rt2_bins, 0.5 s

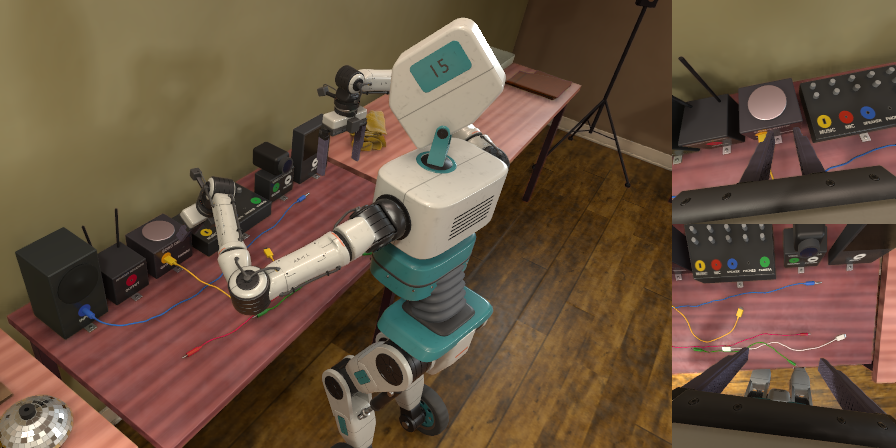R 372 26 298, 0 0 -100, 0 -100 0, 128. L 521 444 137, 53 7 -84, 14 -99 1, 35. Base. Camera -583 1074 1180, 52 -59 -61, -68 -72 11

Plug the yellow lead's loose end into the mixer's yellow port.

0 128 128 128 128 128 128 0 112 43 128 128 112 97 186 128 128 128
